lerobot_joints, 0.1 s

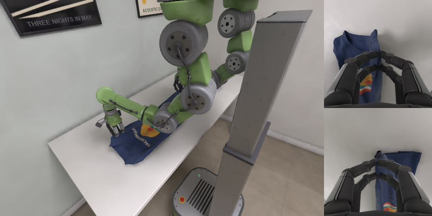R joints 16 -21 54 74 137 125 -59, 453 -296 124, 9 0 -100, -100 1 -9, 0, tips 19 -9 143, 18 6 142, -18 8 143, -18 -8 143. L joints 17 -17 48 76 136 128 -63, 458 306 124, 9 0 -100, 100 -1 9, 0, tips 19 10 144, 18 -6 142, -18 -8 143, -18 8 144. Torso joints 821. Base. Camera -166 571 694, 57 -59 -57, -75 -65 -8
{"right_j1.pos": 15.7, "right_j2.pos": -21.5, "right_j3.pos": 53.6, "right_j4.pos": 73.7, "right_j5.pos": 137.1, "right_j6.pos": 125.4, "right_j7.pos": -59.0, "right_grip.pos": 0, "right_thumb_x.pos": 19.0, "right_thumb_y.pos": -9.0, "right_thumb_z.pos": 143.0, "right_index_x.pos": 18.4, "right_index_y.pos": 5.5, "right_index_z.pos": 142.3, "right_middle_x.pos": -18.4, "right_middle_y.pos": 7.5, "right_middle_z.pos": 142.7, "right_ring_x.pos": -18.4, "right_ring_y.pos": -8.1, "right_ring_z.pos": 142.9, "left_j1.pos": 17.2, "left_j2.pos": -16.8, "left_j3.pos": 47.5, "left_j4.pos": 76.5, "left_j5.pos": 136.0, "left_j6.pos": 128.1, "left_j7.pos": -63.0, "left_grip.pos": 0, "left_thumb_x.pos": 18.6, "left_thumb_y.pos": 10.4, "left_thumb_z.pos": 144.1, "left_index_x.pos": 18.4, "left_index_y.pos": -5.9, "left_index_z.pos": 142.4, "left_middle_x.pos": -18.4, "left_middle_y.pos": -8.1, "left_middle_z.pos": 143.2, "left_ring_x.pos": -18.4, "left_ring_y.pos": 8.3, "left_ring_z.pos": 143.7, "t1.pos": 820.7, "forward.pos": 0.0, "left.pos": 0.0, "turn_left.pos": 0.0}

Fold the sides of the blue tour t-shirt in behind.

{"right_j1.pos": 15.2, "right_j2.pos": -17.6, "right_j3.pos": 51.7, "right_j4.pos": 70.0, "right_j5.pos": 137.4, "right_j6.pos": 124.9, "right_j7.pos": -58.2, "right_grip.pos": 0, "right_thumb_x.pos": 18.9, "right_thumb_y.pos": 17.8, "right_thumb_z.pos": 126.0, "right_index_x.pos": 18.4, "right_index_y.pos": -30.3, "right_index_z.pos": 115.9, "right_middle_x.pos": -18.4, "right_middle_y.pos": -30.4, "right_middle_z.pos": 114.7, "right_ring_x.pos": -18.4, "right_ring_y.pos": 29.9, "right_ring_z.pos": 115.4, "left_j1.pos": 16.2, "left_j2.pos": -13.1, "left_j3.pos": 45.6, "left_j4.pos": 72.9, "left_j5.pos": 135.9, "left_j6.pos": 127.1, "left_j7.pos": -61.7, "left_grip.pos": 0, "left_thumb_x.pos": 18.6, "left_thumb_y.pos": -18.5, "left_thumb_z.pos": 125.8, "left_index_x.pos": 18.4, "left_index_y.pos": 31.0, "left_index_z.pos": 115.1, "left_middle_x.pos": -18.4, "left_middle_y.pos": 31.0, "left_middle_z.pos": 114.0, "left_ring_x.pos": -18.4, "left_ring_y.pos": -31.4, "left_ring_z.pos": 114.4, "t1.pos": 820.7, "forward.pos": 0.1, "left.pos": 0.0, "turn_left.pos": 0.0}
